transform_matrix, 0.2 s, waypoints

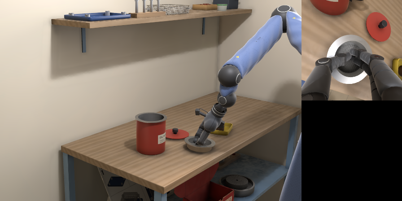R 686 -171 35, 51 -4 -86, 40 -87 27, 0, tips 0 -12 175, 15 3 175, -15 15 178. Base. Camera -293 1249 708, 64 -72 -27, -74 -67 1
matrix: 0.763 0.403 0.506 0.686 0.485 -0.874 -0.035 -0.171 0.428 0.272 -0.862 0.035; gripper: 0.000; thumb: 0.000 -0.012 0.175; index: 0.015 0.003 0.175; middle: -0.015 0.015 0.178
base: 0.000 0.000 0.000

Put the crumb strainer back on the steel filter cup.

matrix: 0.763 0.402 0.506 0.707 0.484 -0.874 -0.035 -0.166 0.429 0.272 -0.862 0.101; thumb: 0.000 -0.002 0.170; index: 0.015 -0.001 0.173; middle: -0.015 0.003 0.174
